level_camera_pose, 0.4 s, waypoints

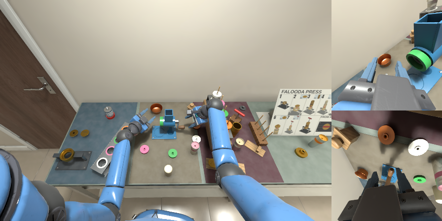R 142 736 515, -41 89 21, 29 34 -89, 51. L -96 700 541, 44 30 84, 68 50 -54, 53. Base. Camera 844, 0 77 63, 100 0 0
R535684379459589521529534411051 L476675385544530584568550446053 B500500500

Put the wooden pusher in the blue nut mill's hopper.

R538683383469590530548542423051 L473675392537540584589511456048
